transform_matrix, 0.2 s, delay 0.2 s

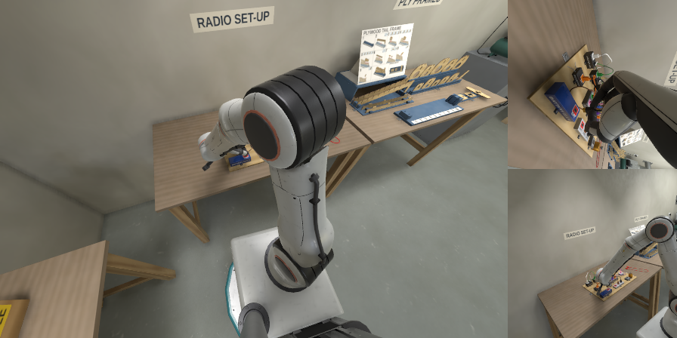R 583 35 83, 7 -67 -74, 99 11 0, 0, tips 24 54 155, 26 79 158, 9 65 89, -14 61 80, -31 60 72. Base. Camera 12 139 714, 57 -15 -81, -25 -97 0
matrix: -0.080 0.994 0.069 0.583 0.737 0.105 -0.668 0.035 -0.671 -0.002 -0.741 0.083; gripper: 0.000; thumb: 0.024 0.054 0.155; index: 0.026 0.079 0.158; middle: 0.009 0.065 0.089; ring: -0.014 0.061 0.080; little: -0.031 0.060 0.072
base: 0.000 0.000 0.000

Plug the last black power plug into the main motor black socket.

matrix: -0.079 0.995 0.068 0.606 0.738 0.104 -0.667 0.080 -0.670 -0.003 -0.742 0.130; thumb: 0.028 0.078 0.142; index: 0.031 0.056 0.143; middle: 0.009 0.064 0.089; little: -0.031 0.059 0.072
